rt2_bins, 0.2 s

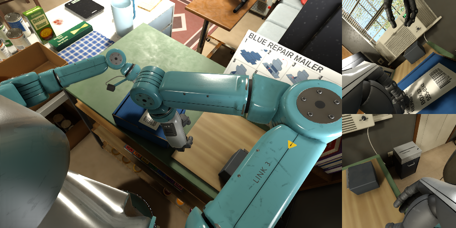R 366 -196 212, 59 -29 -75, -80 -34 -49, 33, tips 15 23 124, 21 71 125, 4 71 125. L 502 -58 93, 0 -38 -93, 3 92 -38, 0, tips 10 -41 119, 22 -44 124, 3 -51 125. Base. Camera 108 -182 720, 50 9 -86, 32 -94 9

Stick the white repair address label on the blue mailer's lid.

0 128 128 128 128 128 128 168 128 128 128 128 128 128 128 128 128 113 130 128 128 128 128 255 129 123 127 127 131 127 129 130 127 128 128 128
